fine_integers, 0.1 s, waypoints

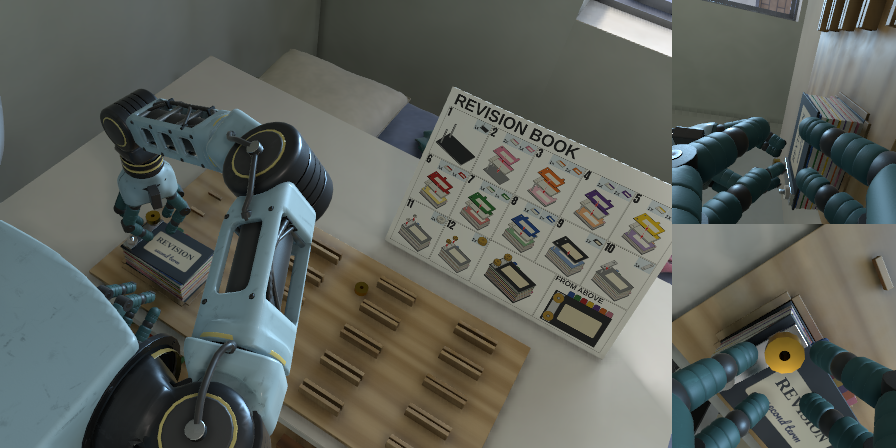R 405 129 89, 0 0 -100, 82 -57 0, 31, tips 18 -23 131, 19 23 131, -19 18 130, -19 -18 130. L 266 45 105, 99 -7 -10, -11 -17 -98, 17, tips 19 17 131, 19 -16 131, -19 -16 131, -19 16 131. Base. Camera -67 -373 897, 60 24 -77, 47 -88 9
40541,12940,8872,27778,14602,-18,3063,1816,-2336,13124,1857,2347,13107,-1857,1776,12998,-1857,-1780,13005,26616,4516,10478,-13904,12394,-13321,1672,1870,1654,13114,1857,-1638,13075,-1857,-1644,13075,-1857,1602,13091,0,0,0

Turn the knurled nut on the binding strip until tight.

40769,12777,8808,26689,16501,-37,2944,1824,-2364,13116,1857,2287,13157,-1857,2272,13133,-1857,-2268,13140,26614,4422,10487,-13767,12396,-13276,1691,1871,1733,13019,1857,-1638,13070,-1857,-1638,13079,-1857,1687,13005,-11,4,-1
